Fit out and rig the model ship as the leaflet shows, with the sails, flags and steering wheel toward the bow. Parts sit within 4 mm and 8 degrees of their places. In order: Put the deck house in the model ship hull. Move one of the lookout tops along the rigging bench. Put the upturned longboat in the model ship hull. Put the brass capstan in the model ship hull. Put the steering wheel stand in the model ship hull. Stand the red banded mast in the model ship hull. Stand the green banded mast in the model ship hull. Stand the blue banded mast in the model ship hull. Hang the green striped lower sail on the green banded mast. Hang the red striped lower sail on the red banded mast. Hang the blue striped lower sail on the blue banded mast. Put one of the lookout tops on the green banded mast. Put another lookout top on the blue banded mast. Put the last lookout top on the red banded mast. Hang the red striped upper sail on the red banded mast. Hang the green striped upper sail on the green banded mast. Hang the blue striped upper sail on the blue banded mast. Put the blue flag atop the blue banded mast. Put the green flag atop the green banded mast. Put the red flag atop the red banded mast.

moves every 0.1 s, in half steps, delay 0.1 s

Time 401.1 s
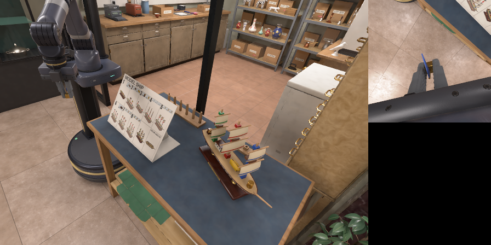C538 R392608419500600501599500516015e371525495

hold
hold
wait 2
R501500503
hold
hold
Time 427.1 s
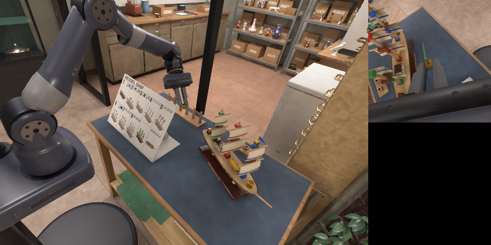C538 R507609417529569434409500459015e438527406

hold
hold
hold
hold
hold
B503499499
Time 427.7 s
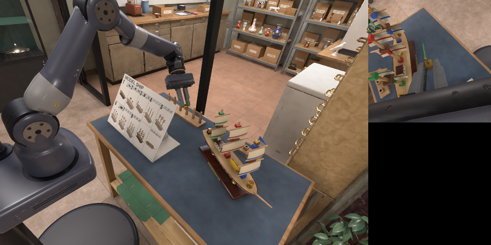C538 R508609417529569434409500459015e441527404

B509498497
B514497496
B511498497
hold
hold
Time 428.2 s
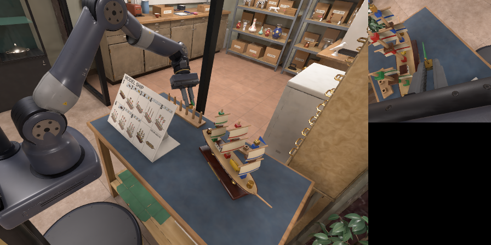C538 R513609419528569433408499460015e445527406

hold
hold
hold
hold
R511488506
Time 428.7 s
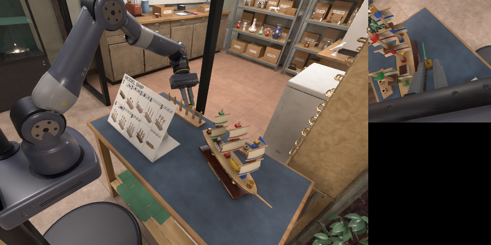C538 R513609418529569434408500460015e445527406

R529478515
R554478530
R575484541
R585492548
R585498548
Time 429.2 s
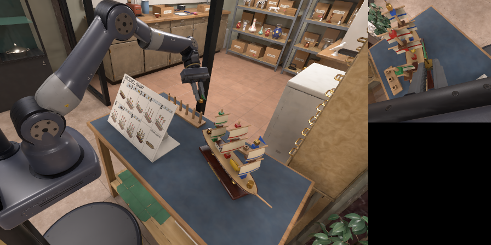C538 R526605426528569433408499460015e451534410

R575504543
R564508535
R552510529
R538512520501500498500
R522512511
